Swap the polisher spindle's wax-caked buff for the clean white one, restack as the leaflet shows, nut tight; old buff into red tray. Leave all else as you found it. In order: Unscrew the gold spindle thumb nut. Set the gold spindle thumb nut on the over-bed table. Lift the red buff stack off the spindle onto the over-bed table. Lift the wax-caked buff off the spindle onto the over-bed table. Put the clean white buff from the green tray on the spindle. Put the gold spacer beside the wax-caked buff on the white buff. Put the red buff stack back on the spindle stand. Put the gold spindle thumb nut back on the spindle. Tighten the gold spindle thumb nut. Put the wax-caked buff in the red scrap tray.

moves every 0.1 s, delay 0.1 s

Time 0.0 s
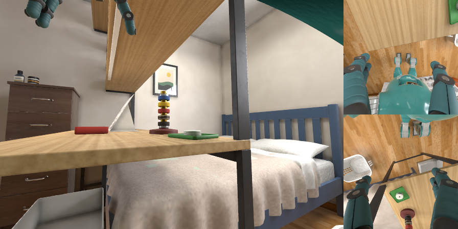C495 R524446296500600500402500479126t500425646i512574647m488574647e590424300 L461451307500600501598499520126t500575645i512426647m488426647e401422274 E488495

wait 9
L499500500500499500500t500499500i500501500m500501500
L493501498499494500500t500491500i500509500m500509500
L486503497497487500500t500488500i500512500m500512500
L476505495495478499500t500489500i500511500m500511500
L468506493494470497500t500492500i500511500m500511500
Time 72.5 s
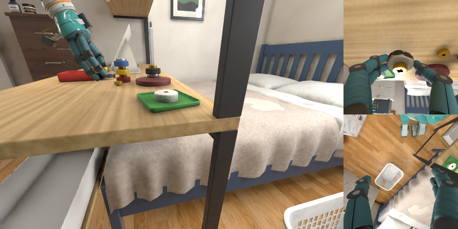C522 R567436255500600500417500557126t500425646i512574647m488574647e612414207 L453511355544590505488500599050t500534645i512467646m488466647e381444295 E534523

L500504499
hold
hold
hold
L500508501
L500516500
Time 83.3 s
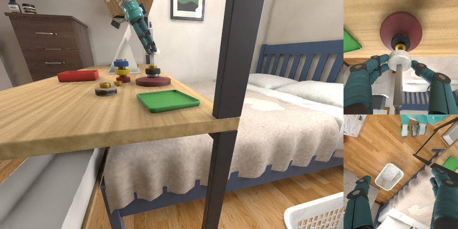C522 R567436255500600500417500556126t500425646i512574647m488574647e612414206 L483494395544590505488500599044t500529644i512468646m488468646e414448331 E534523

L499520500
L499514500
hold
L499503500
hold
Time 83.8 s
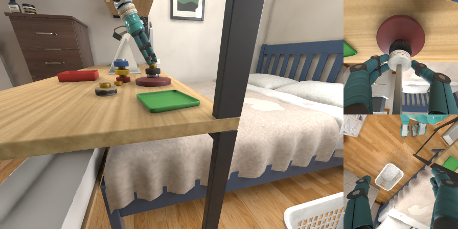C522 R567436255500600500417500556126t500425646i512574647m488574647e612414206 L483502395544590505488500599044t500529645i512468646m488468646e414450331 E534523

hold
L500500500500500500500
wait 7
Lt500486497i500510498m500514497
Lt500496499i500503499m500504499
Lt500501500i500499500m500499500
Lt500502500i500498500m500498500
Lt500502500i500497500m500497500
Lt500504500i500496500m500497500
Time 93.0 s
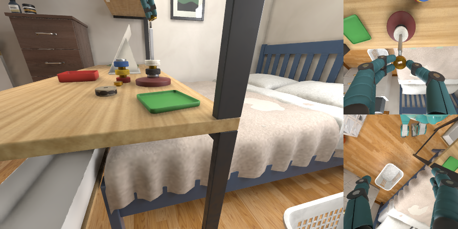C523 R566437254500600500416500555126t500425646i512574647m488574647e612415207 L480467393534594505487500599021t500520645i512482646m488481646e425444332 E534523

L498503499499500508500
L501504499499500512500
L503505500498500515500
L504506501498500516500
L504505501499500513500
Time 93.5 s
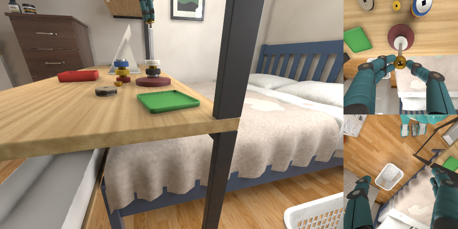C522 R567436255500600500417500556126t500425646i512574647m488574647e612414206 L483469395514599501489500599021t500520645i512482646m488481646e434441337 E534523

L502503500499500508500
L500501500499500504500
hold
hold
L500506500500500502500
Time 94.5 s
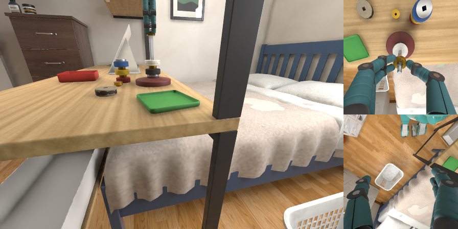C522 R567436255500600500417500556126t500425646i512574647m488574647e612414206 L484480395500600500489500599021t500520645i512482646m488481646e440443339 E534523

L498524500500500494500
L498516499501500489500
L497511499502500485500
L497510499502500483500
L497509500502500484500
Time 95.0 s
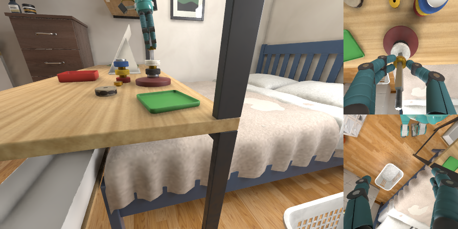C523 R566437254500600500416500555126t500425646i512574647m488574647e612415207 L480491393517598502487500599021t500520645i512482646m488481646e426450335 E534523

L497509500502500486500
L498510500501500491500
L499511499500500496500
L499512500
L499513500
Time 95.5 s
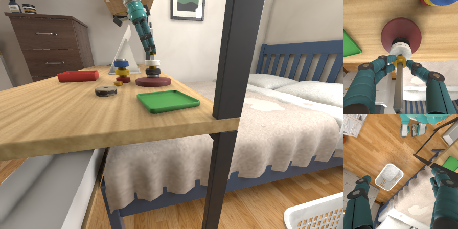C522 R567436255500600500417500556126t500425646i512574647m488574647e612414206 L483495395534594504488500599021t500520645i512483646m488481646e418451334 E534523

L500509500500500500500
hold
hold
hold
Lt500495498i500503499m500504499
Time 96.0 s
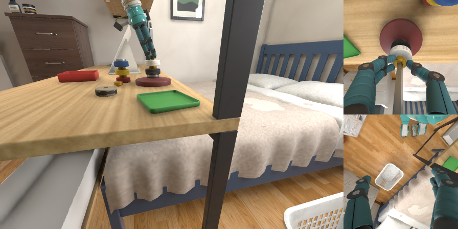C522 R567436255500600500417500556126t500425646i512574647m488574647e612414206 L483497395534594504488500599021t500520645i512483646m488481646e418452334 E534523

Lt500499500i500501500m500501500
Lt500502500i500498500m500499500
Lt500503500i500497500m500497500
Lt500504500i500496500m500496500
L500500500t500507500i500490501m500492500
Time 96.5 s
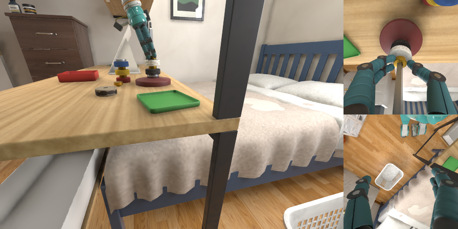C522 R567436255500600500417500556126t500425646i512574647m488574647e612414206 L483498395534594504488500599026t500523645i512481646m488478647e418452334 E534523

Lt500515500i500479500m500484500
Lt500520500i500470499m500480500
Li500471498m500485500
Li500489500
Li500501501
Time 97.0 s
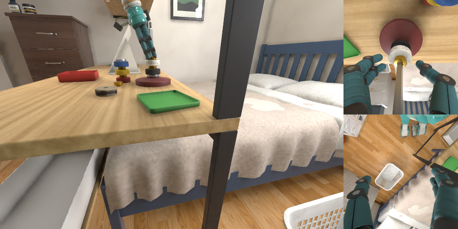C523 R566437254500600500416500555126t500425646i512574647m488574647e612415207 L479499393534594504487500599072t500543646i512450645m488458647e415453331 E534523

Li500507501
L495499499
L487498498
L475496497
L463493496500500499500
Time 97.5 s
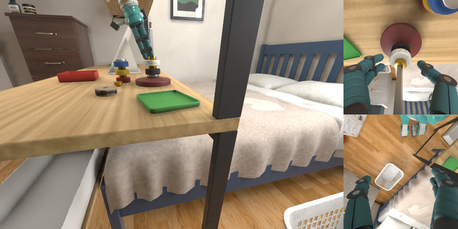C523 R566437254500600500416500555126t500425646i512574647m488574647e612415207 L476498392534594504487500599071t500545646i512456646m488457647e413453330 E534523

L455489499
L452485504500500498500
L451485509500500497500
L451489512501500496500
L455497513501500497500
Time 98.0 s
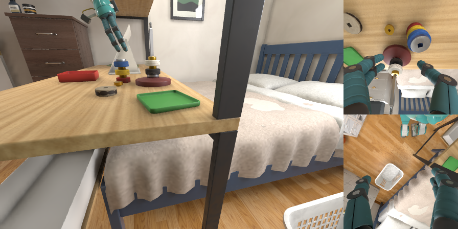C522 R567436255500600500417500556126t500425646i512574647m488574647e612414206 L455491396538593504488500599071t500545646i512456646m488457647e405448326 E534523

L462506513500500497500
L471518511500500498500
L479529511500500498500
L486531509500500498500
L493526507e504507503
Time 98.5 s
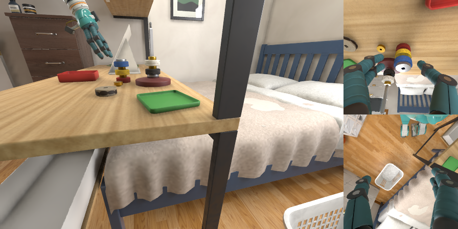C522 R567436255500600500417500556126t500425646i512574647m488574647e612414206 L438499403543590504489501599071t500545646i512456646m488457647e405450326 E534523

L497517504501500499500e501503500
hold
hold
hold
hold
hold
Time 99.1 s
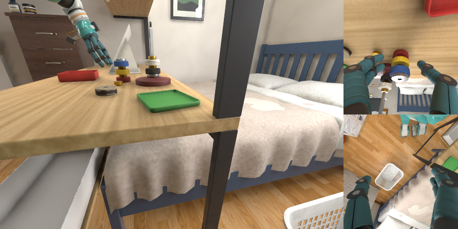C522 R567435255500600500417500556126t500425646i512574647m488574647e612414207 L437504405544590505489500599071t500545646i512456646m488457647e406452327 E534523

L504505501
L510512501500499500500
L515518502
L518521503
L519523503500499500500
L518523502
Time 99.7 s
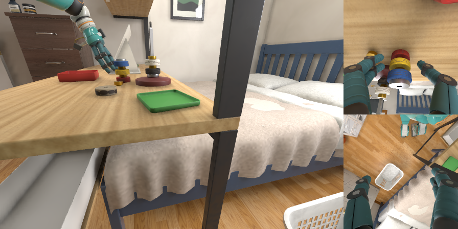C522 R567435255500600500417500556126t500425646i512574647m488574647e612414207 L443511405544590505488500599071t500545646i512456646m488457647e407454328 E534523

L516518502
L512513502
L506507501
hold
hold
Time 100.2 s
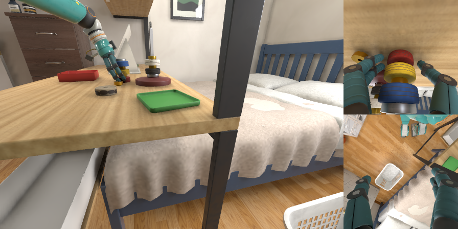C522 R567436255500600500417500556126t500425646i512574647m488574647e612414207 L450520406544590506487500599071t500545646i512456646m488457647e409458330 E534523

Lt500496500i500504500m500504500
L500500500t500488500i500512500m500512500
Li500512500
Lt500488500i500512500m500512500
Lt500498499i500501500m500502499
Lt500491498i500504499m500507498
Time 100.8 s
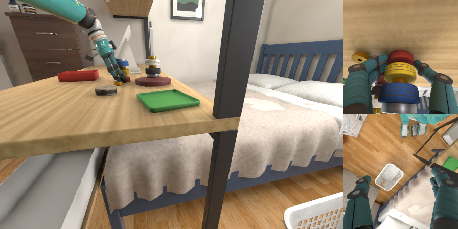C522 R567435255500600500417500556126t500425646i512574647m488574647e612414207 L450520406544590506487500599052t500536646i512466646m488466647e409458330 E534523

Lt500483495i500510498m500513497
Lt500480494i500513497m500516496
Lt500479494i500516497m500518496
Lt500480495i500516497m500519496
L500499500
L500492500
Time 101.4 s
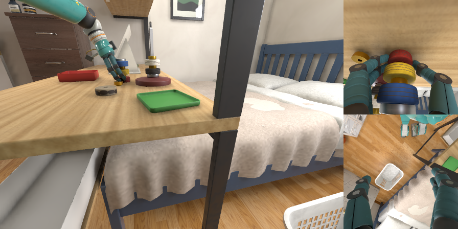C522 R567435255500600500417500556126t500425646i512574647m488574647e612414207 L450520406544590506487500599046t500531644i512469646m488468646e409458330 E534523

L501481500
L504467500
L507457499
L512452497
L515451496
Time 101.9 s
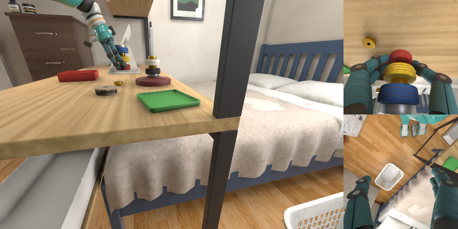C523 R566437254500600500416500555126t500425646i512574647m488574647e612415207 L448506403544590507485500599045t500531645i512470646m488469646e407455326 E534523

L519451495
L521452494e510485504
L524454493500501500500
L526455492
L530459490
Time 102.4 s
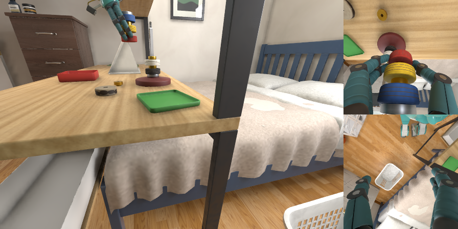C523 R566437254500600500416500555126t500425646i512574647m488574647e612415207 L459480400543590507486500599045t500531645i512470646m488469646e411448327 E534523

L533463490
L536473489
L536482488500501500500
L530491490
L522497493
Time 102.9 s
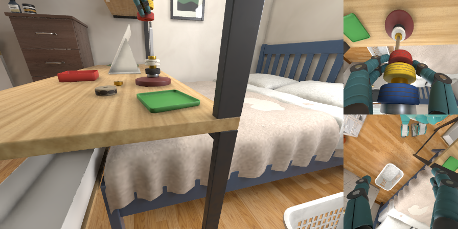C522 R567436255500600500417500556126t500425646i512574647m488574647e612414207 L481464396543590505488500599045t500531645i512470646m488469646e421443333 E534523

L511499497
hold
L500499500
hold
hold
L496501499
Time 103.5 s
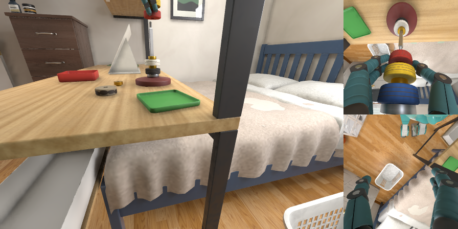C523 R566437254500600500416500555126t500425646i512574647m488574647e612415207 L482465393543590506487500599045t500531645i512470646m488469646e421444331 E534523

L493503498499500500500
L494505499
L497506500
L499507500
L500506499
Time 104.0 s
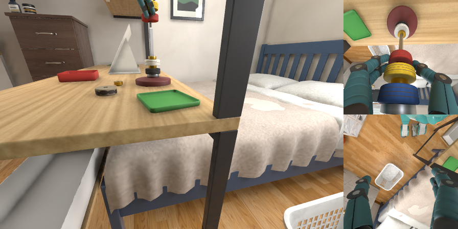C523 R566437254500600500416500555126t500425646i512574647m488574647e612415207 L479468392543590505487501599045t500531645i512470646m488469646e419444330 E534523

L500503499
L500501500
hold
hold
hold
L500506500
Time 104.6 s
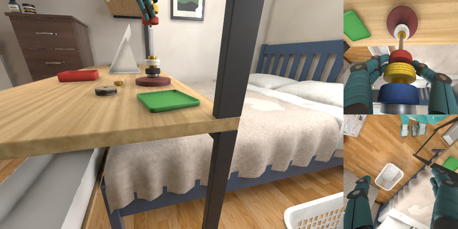C523 R566437254500600500416500555126t500425646i512574647m488574647e612415207 L480469392543590505487501599045t500531645i512470646m488469646e418445330 E534523

L500514500
L499520500
L499523499
L499529499
L500532500
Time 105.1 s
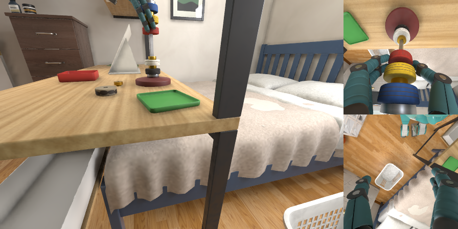C522 R567436255500600500417500556126t500425646i512574647m488574647e612414207 L483477394544590505488501599045t500532645i512470646m488469646e418446333 E534523

L500532500
L499529499
L499522499
L500515500e498500499
L500507500
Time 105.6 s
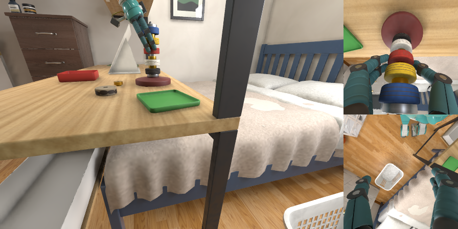C523 R566437254500600500416500555126t500425646i512574647m488574647e612415207 L480494392543590505486501599048t500533645i512469646m488468647e412451328 E534523

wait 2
L500500500t500481497i500512498m500513498
Lt500494502i500499502m500501502
Lt500517505i500484504m500485504
Lt500534501i500466501m500467501
Lt500536498i500463498m500463498
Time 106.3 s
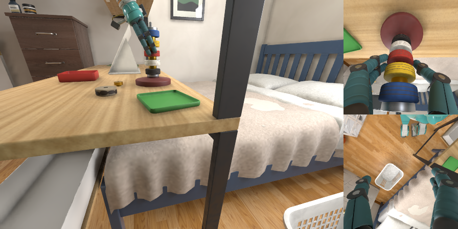C522 R567436255500600500417500556126t500425646i512574647m488574647e612414206 L483494394544590505488500599056t500536648i512464649m488463649e414450331 E534523

L500501500t500524496
Lt500511497i500487497
Lt500505499m500496498
Lt500504499
Lt500504499
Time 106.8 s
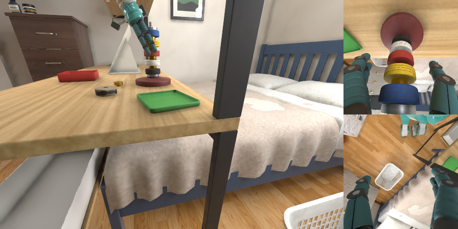C522 R567436255500600500417500556126t500425646i512574647m488574647e612414206 L483494394544590504488501599126t500573646i512427647m488427647e414450331 E534523

L495499499t500489500i500508500m500508500
L487498498t500488500i500512500m500512500
L478496497501500500500t500489500i500511500m500511500
L471495496t500493499i500511500m500511500
L470500495500496503500t500493500i500511500m500511500
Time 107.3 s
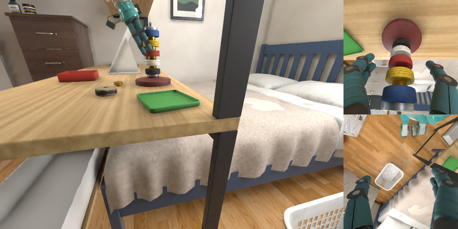C523 R566437254500600500416500555126t500425646i512574647m488574647e612415207 L474494392543590506487500599109t500564646i512437647m488438647e408450326 E534523

L473510493498489508500i500511500m500511500
L475520492496482513500t500494500i500511500m500511500
L475528490494477517500t500493499i500511497m500511496
L475532489493475518500t500493499i500511493m500511492
L476532488491475518500t500492499i500512487m500513486
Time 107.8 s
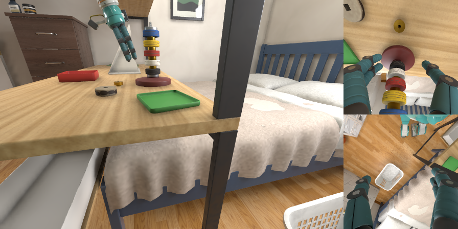C522 R567436255500600500417500556126t500425646i512574647m488574647e612414206 L463501390525596509465501594083t500554646i512454646m488454646e404447324 E534523

L480527490491478515500t500492497i500512486m500512487
L486520493493484510500t500491494i500504493m500504493
L491512496496490506500t500491491i500503496m500503497
Lt500488487i500502498m500501499
L500501499t500489495i500502499
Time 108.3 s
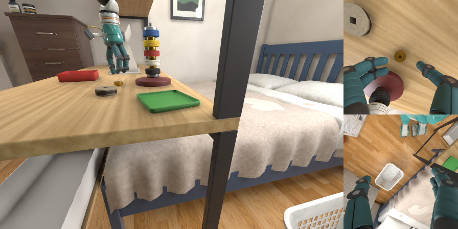C523 R566437254500600500416500555126t500425646i512574647m488574647e612415207 L449515383501600501433500575055t500541640i512468632m488468632e404451323 E534523

Lt500501500i500501499
Lt500501499
Lt500500496
Lt500497496
Lt500496499i500504499m500505498
Lt500499499i500500501m500501500
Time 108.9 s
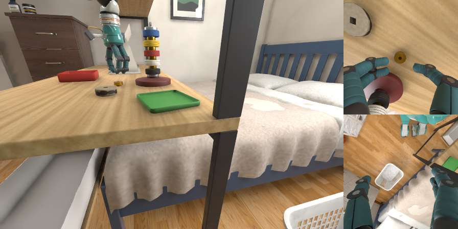C522 R567436255500600500417500556126t500425646i512574647m488574647e612414206 L453514385500600500434500575045t500532630i512470630m488470631e406450327 E534523

L500503500t500498499i500503499m500503499
L499508500t500500499i500498501m500498501
L499515500499500500500i500499500
L500521499
L500521499m500499500
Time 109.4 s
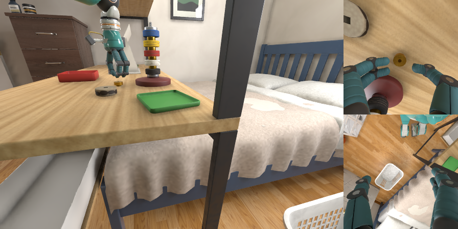C522 R567436255500600500417500556126t500425646i512574647m488574647e612414206 L452518385500600500434500575043t500531630i512471631m488471631e406450327 E534523

L500517499
L500511500
hold
hold
hold
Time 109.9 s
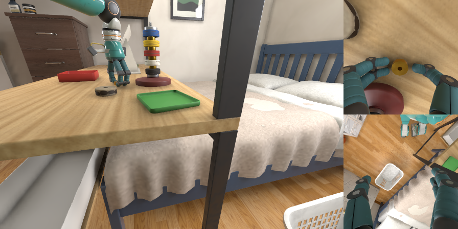C522 R567436255500600500417500556126t500425646i512574647m488574647e612414206 L452525385500600500434500575043t500531630i512470631m488470631e407452328 E534523

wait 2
Lt500491500i500508500m500509500
Lt500487500i500512500m500512500
Li500512500m500512500
Lt500492500i500507500m500505500
Lt500504499i500501499m500502499
Lt500500496i500504497m500505497
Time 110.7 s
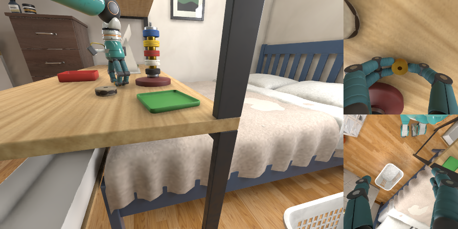C522 R567436255500600500417500556126t500425646i512574647m488574647e612414206 L452524385500600500434500575025t500521631i512480632m488479632e407452328 E534523

Lt500495494i500507495m500508495
Lt500492495i500507496
Lt500490496i500508498m500509497
hold
L500495500i500508498
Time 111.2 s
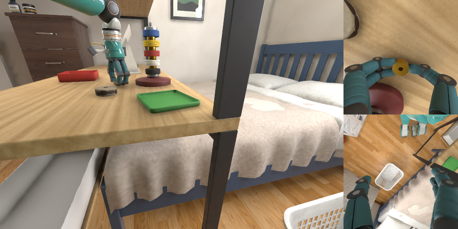C523 R566437254500600500416500555126t500425646i512574647m488574647e612415207 L449526383500600500433500574023t500522628i512482629m488482629e404453324 E534523

L500487500500499500500
L500475503500494500500
L499463508500486500500
L498455513500479500500
L498452517500476501500e512491505
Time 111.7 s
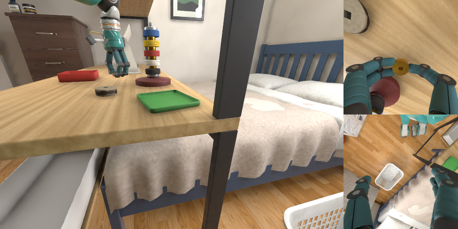C522 R567436255500600500417500556126t500425646i512574647m488574647e612414206 L452515387500600500427500568023t500522628i512482630m488482630e407450327 E534523

L500452520500475501500
L503452521501475501500
L507453520501475501500
L511453520501475500500
L518457517500475500500
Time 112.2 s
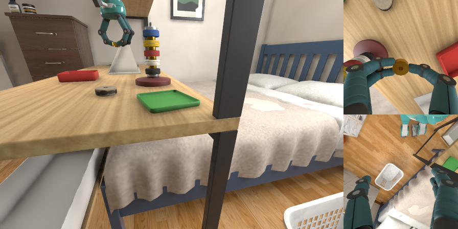C523 R566437254500600500416500555126t500425646i512574647m488574647e612415207 L449490394500600500404500527023t500522628i512482630m488482630e415448329 E534523

L525463512500477501500
L531471506501478501500
L537480500501478501500
L538489495500480500500
L535497493500482500500
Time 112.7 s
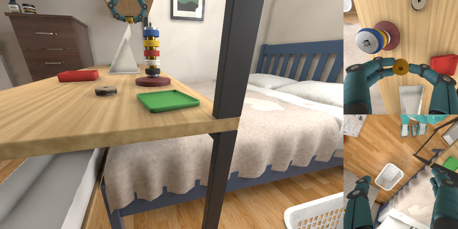C522 R567436255500600500417500556126t500425646i512574647m488574647e612414206 L467471401500600500401500485023t500522628i512482630m488482630e439440338 E534523

L529501495501487500500
L522502501500494500500
L513501504500498500500
L506500503t500491497i500509496m500509496
hold
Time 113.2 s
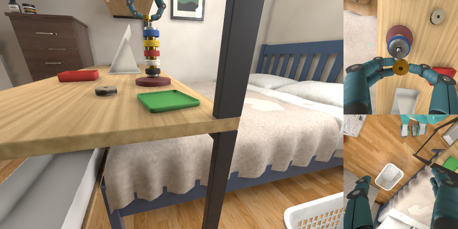C522 R567436255500600500417500556126t500425646i512574647m488574647e612414206 L481470400500600500406500466023t500522628i512482630m488482630e449440339 E534523

hold
hold
hold
L502501494
L505501488
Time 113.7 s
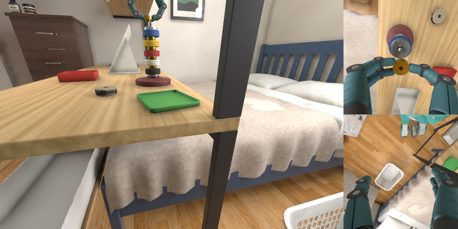C522 R567436255500600500417500556126t500425646i512574647m488574647e612414206 L481470400500600500406500466023t500523629i512483630m488482630e449440339 E534523

L506501486
L505501488500502500500e488496498
L503502492499508500500e492494497
L501502497499514499500
L501503500500520499500
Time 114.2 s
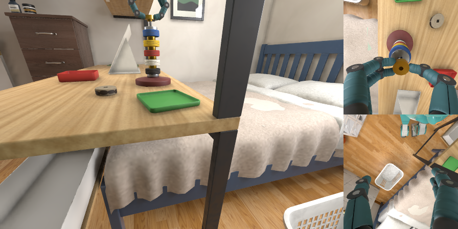C522 R567436255500600500417500556126t500425646i512574647m488574647e612414206 L484471394499600500404499471023t500523629i512483630m488482630e443439338 E534523

L500503500500523500500
L499503500500520500500
L499502500499514500500
L500501500499507500500
L500501500500502500500
